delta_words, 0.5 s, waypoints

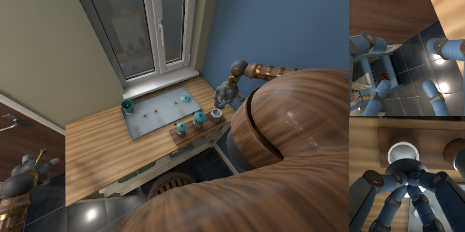R 334 649 536, -1 100 -1, -96 0 27, 5, tips 0 -12 179, 12 1 179, 0 12 179, -12 1 179. L -760 705 115, -63 70 32, 67 29 68, 90, tips 0 55 179, 54 0 179, 0 -55 179, -54 0 179. Base. Head -29 57. Camera 861, 0 83 55, 100 0 0

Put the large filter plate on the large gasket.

R right 10 down 66 away 1 tipaway 0 close 5t500505498i491500495m500492495r506501496 L right 0 tipaway 0 open 1i500500500m500500500r500500500 B500500500
